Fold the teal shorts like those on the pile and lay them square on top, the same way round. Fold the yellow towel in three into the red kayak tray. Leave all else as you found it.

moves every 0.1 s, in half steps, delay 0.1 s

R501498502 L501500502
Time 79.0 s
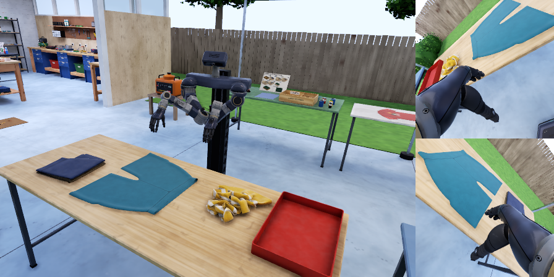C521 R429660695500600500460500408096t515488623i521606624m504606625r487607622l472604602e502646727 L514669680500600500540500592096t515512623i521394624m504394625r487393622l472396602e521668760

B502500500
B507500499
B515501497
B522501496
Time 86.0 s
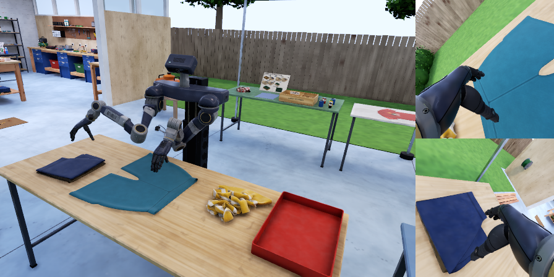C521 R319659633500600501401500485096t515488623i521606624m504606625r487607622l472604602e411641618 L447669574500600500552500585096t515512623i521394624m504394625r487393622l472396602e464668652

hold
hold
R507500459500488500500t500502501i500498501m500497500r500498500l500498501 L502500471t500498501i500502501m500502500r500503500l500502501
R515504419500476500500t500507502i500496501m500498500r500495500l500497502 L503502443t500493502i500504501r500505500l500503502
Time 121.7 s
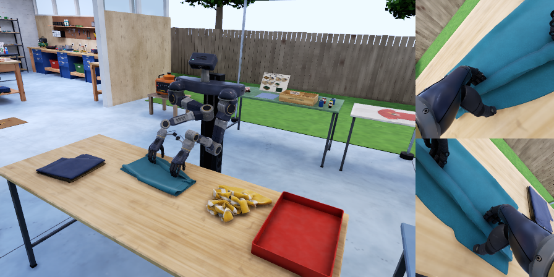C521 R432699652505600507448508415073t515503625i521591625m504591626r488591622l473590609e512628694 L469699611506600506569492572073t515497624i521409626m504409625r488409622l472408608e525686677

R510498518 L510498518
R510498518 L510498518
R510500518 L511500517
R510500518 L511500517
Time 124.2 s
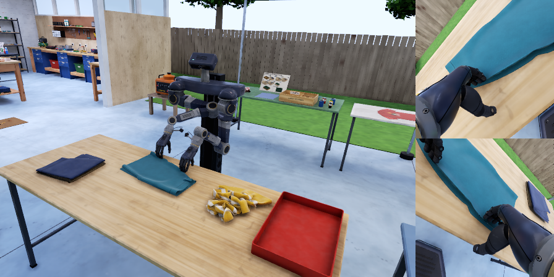C521 R442698669505600507448508415073t515503625i521591625m504591626r488591622l473590609e522626709 L482698625506600506569491572073t515497624i521409626m504409625r488409622l472407608e541689686

R507494517 L510492510
R502496512 L506496506
R500498504 L502498504
hold
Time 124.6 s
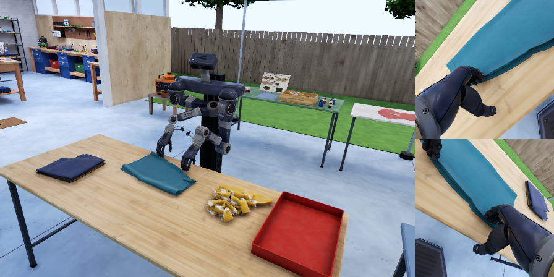C521 R443697672505600507448508415073t515503625i521591625m504591626r488591622l473590609e523626712 L484697627506600507569491572073t515497624i521409626m504409625r488409622l472407608e542689687

hold
hold
R493482504 L506476499500496500500
R485468506 L513456495500490500500
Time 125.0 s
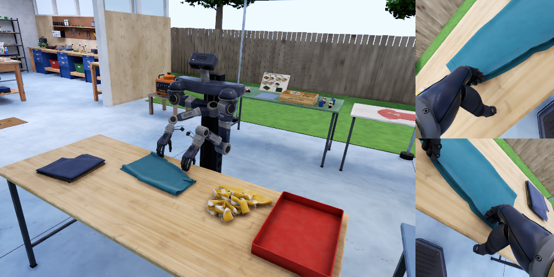C521 R443696672505600507448509415073t515503625i521591625m504591626r488591622l473590609e523626712 L484696627506600507569491572073t515497624i521409626m504409625r488409622l472407608e542689687

R481476506 L514466488499490498500
R478492505501500502500 L511486478499492498500
R473498506 L509496463500492500500
R472500504 L505498451500492500500
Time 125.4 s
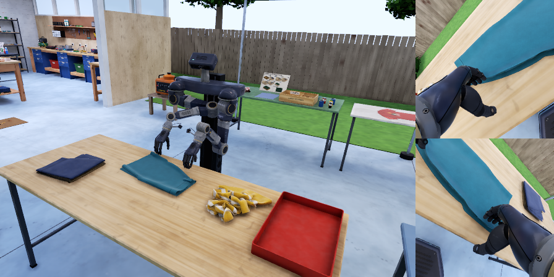C521 R438692672504600508448508415073t515503625i521591625m504591626r488592622l473590609e521625708 L487690623506600507563491577073t515497624i521409626m504409625r488409622l472407608e537688683

R470500503e475514463 L500498443500494500500
R471500505 L498498435500492500500
R469500506 L497498433500492500500
R470500507 L497498433497492499500
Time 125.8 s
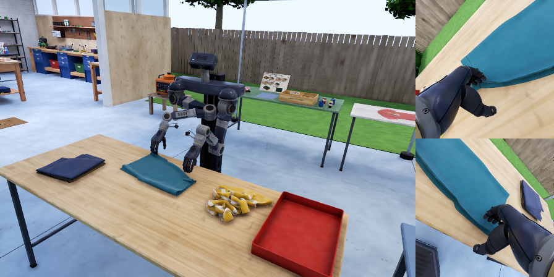C521 R431692673504600508448509415073t515503625i521591625m504591626r488591622l473590609e517629701 L487690609505600508558491581073t515497624i521409626m504409625r488409622l472407608e530687677

R473500508 L498498437497492499500
R474502507 L497498445498494501500
R477504508 L498502455498494501500
R481508511 L501510468
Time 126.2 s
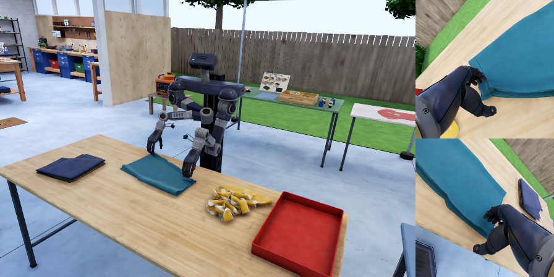C521 R425693674504600508448509415073t515503625i521591625m504591626r488592622l473590609e511633695 L487690595505600508554491584073t515497624i521409626m504409625r488409622l472407608e523684669

R483522511 L503530476500498500500
R485532510 L502544483
R493522508 L502532492
hold
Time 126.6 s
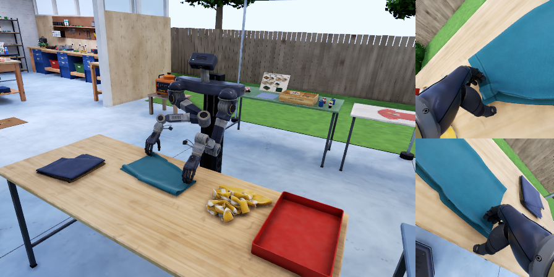C521 R422698676504600508448509415073t515503625i521591625m504591626r488592622l473590609e507639693 L487697590505600508553490584073t515497624i521409626m504409625r488409622l472407608e523683668

R499500503
hold
R499500503 L500500504
R503500505 L503500510
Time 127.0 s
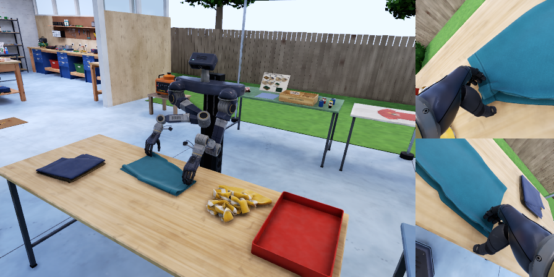C521 R422698676504600508448508415073t515503625i521591625m504591626r488592622l473590609e506639693 L487698590505600508553491584073t515497624i521409626m504409625r488409622l472407608e524684668

R505500509 L509498516
R506500511499500498500e500492496 L511498519
R506500511e503494496 L511498519
R506500511 L511498519498500501500
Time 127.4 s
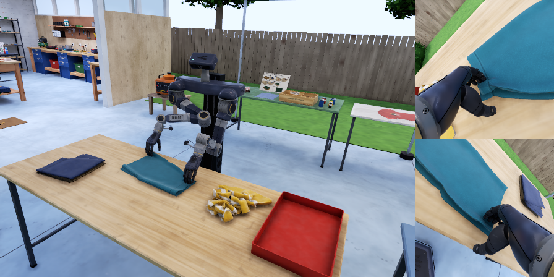C521 R423698677505600507447508415073t515503625i521591625m504591626r488592622l473590609e507639693 L489698593505600508553491584073t515497624i521409626m504409625r488409622l472407608e526685670

R506500511 L511500519
R506500511 L511500519
R506500511 L510498518499498498500
R507500512 L510498518
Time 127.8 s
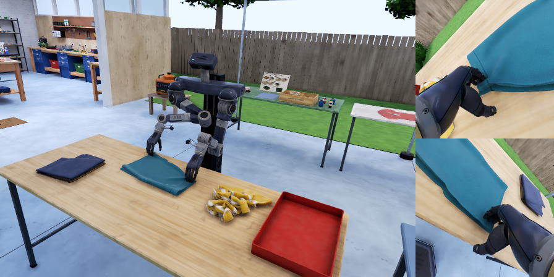C521 R424698679505600507448509415073t515503625i521591625m504591626r488592622l473590609e508639694 L491698597504600507553492585073t515497624i521409625m504409625r488409622l472407608e528686673

R507500512 L511500519
R507498512 L511500519
R507498512 L511498519
R507500512 L512498521
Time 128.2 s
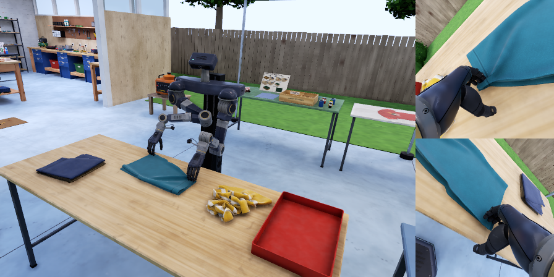C521 R425698681504600507448509415073t515503625i521591625m504591626r488592622l473590609e509639695 L494698600505600506552492585073t515497624i521409625m504409625r488409622l472407608e531687676

R508500514 L511498519
R508498514 L510498518
R507498512 L510498518
R506496511 L510494518
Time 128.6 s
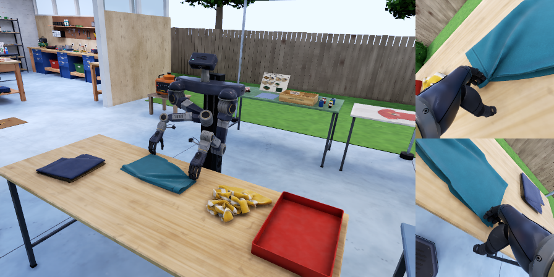C521 R427698684505600507448509415073t515503625i521591625m504591626r488592622l473590609e511639697 L496698604505600507552492585073t515497624i521409625m504409625r488409622l472407608e534688679

R505492509 L509492516
R505488509 L507486512
R502484508 L507484512
R501488506 L505488509
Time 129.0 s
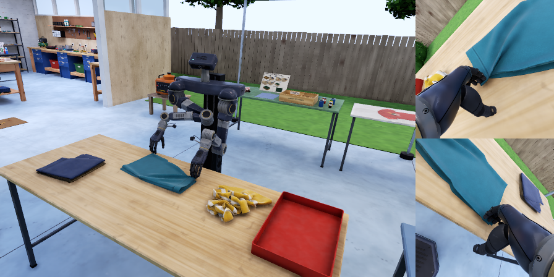C521 R428696686505600507448509415073t515503625i521591625m504591626r488592622l473590609e512638698 L498696607505600507552492585073t515497624i521409625m504409625r488409622l472407608e536688681

hold
R501500502
hold
hold
hold
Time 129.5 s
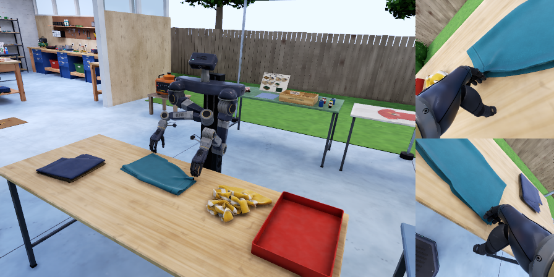C521 R428695686505600507448509415073t515503625i521591625m504591626r488592622l473590609e512637698 L498695607505600507552492585073t515497624i521409625m504409625r488409622l472407608e536688681

hold
R500484500500502500500 L500478500
R499468498 L500462500501502502500
R495466496 L496470497
R493470492 L492488490
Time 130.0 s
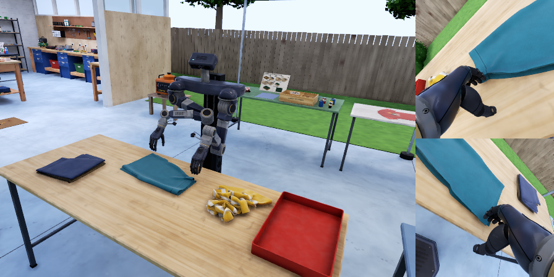C521 R428691685505600507447509416073t515503625i521591625m504591626r488592622l473590609e512636697 L498690607504600507553492584073t515497624i521409625m504409625r488409622l472407608e533688678

R491474491 L486496478
R487476489e485486476 L478498469
R485476485 L474500464
R485476485 L474502462500500500500
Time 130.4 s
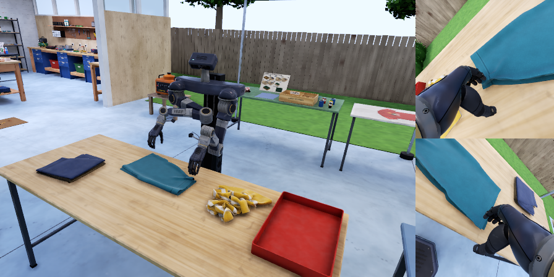C521 R426685683505600507447509416073t515503625i521591625m504591626r488592622l473590609e510633693 L494689601504600508553491584073t515497624i521409625m504409625r488409622l472407608e529686673

R485476485 L478504469
R484474484 L481508478
R483472482 L485520485
R482472480 L489532488
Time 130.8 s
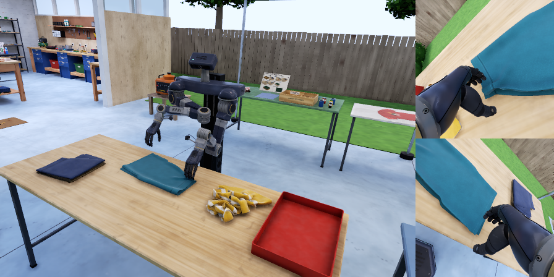C521 R422680679505600508447509416073t515503625i521591625m504591626r488592622l473590609e506631689 L490691595504600508553491584073t515497624i521409625m504409625r488409622l472407608e524684669

R483476482 L493538495
R485480485 L498534501
R492488493 L501520502
hold
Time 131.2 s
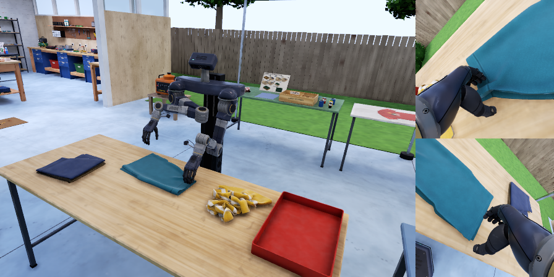C521 R419675674505600508447509416073t515503625i521591625m504591626r488592622l473590609e502629684 L488699593504600508553491584073t515497624i521409625m504409625r488409622l472407608e526685671

hold
R500500500 L497500499
L494502494
L493502492m500499501
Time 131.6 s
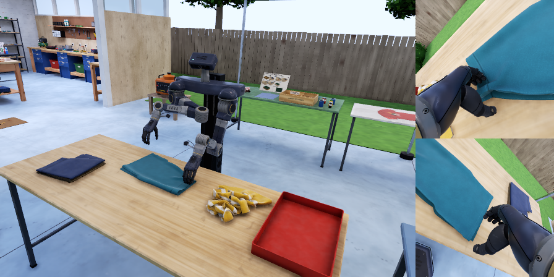C521 R419675674505600507447509416073t515503625i521591625m504591626r488592622l473590609e502628684 L488699593504600507553492584073t515497624i521409626m504410625r488409622l472407608e527685671

L493500492
L493500492
L495502491m500497500
L495502491
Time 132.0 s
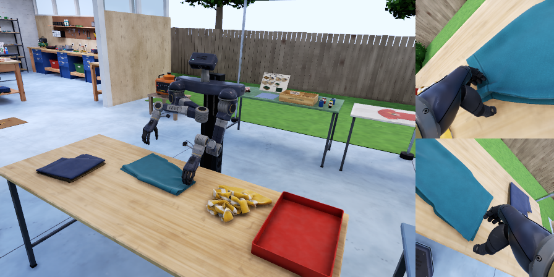C521 R419675674505600507447509416073t515503625i521591625m504591626r488592622l473590609e502628684 L487699591504600507553492584072t515497624i521410626m504411625r488409622l472407608e525684669

L495502491501498497500e485494494
L493502492m500496500
L493502492
L497502495500500500500i500498499m500496501
